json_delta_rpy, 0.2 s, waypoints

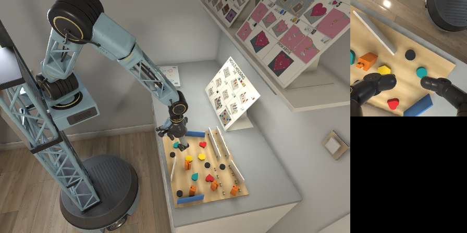R 433 -443 109, 0 0 -100, -3 100 0, 40, tips 0 -33 157, 30 125 157, 0 30 160, -30 125 157. Camera 50 -967 966, 41 57 -71, 82 -57 1

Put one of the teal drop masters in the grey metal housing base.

{"arm": {"position": {"x": 12.9, "y": 17.2, "z": -6.2}, "rotation": {"roll": 0.1, "pitch": -0.1, "yaw": 0.1}, "thumb": {"thumb_x": 0.0, "thumb_y": 0.3, "thumb_z": -0.4}, "index": {"index_x": 0.0, "index_y": 0.1, "index_z": -0.1}, "middle": {"middle_x": 0.0, "middle_y": 0.6, "middle_z": 0.1}, "ring": {"ring_x": 0.0, "ring_y": 0.1, "ring_z": -0.1}}}
